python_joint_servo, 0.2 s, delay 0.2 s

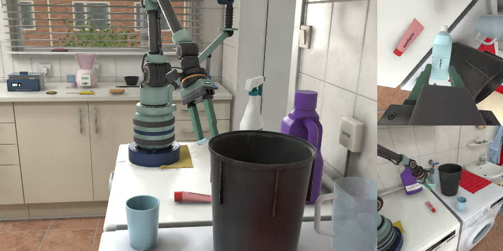R joints 26 -13 141 19 -111, 343 -169 188, 48 -24 -84, 87 -2 50, 38. Camera 870 -901 475, -60 75 -28, 78 63 1
arm.servo_j([0.456, -0.230, 2.465, 0.340, -1.941])
arm.gripper.move(0.038)

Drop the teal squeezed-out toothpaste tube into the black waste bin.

arm.servo_j([0.452, -0.228, 2.359, 0.328, -1.648])
arm.gripper.move(0.034)
